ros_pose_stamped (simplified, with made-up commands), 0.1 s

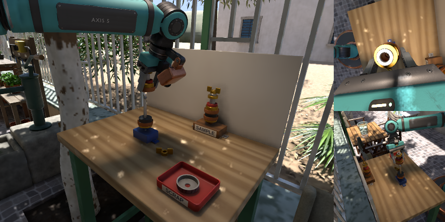R 612 114 205, -15 39 -91, 93 37 0, 58. Camera 369 -516 366, 42 84 -35, 90 -45 2
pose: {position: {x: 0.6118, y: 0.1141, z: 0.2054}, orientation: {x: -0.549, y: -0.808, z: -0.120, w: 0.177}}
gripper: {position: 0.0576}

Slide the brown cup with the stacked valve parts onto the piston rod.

pose: {position: {x: 0.6051, y: 0.1208, z: 0.1992}, orientation: {x: -0.548, y: -0.808, z: -0.121, w: 0.179}}
gripper: {position: 0.0472}
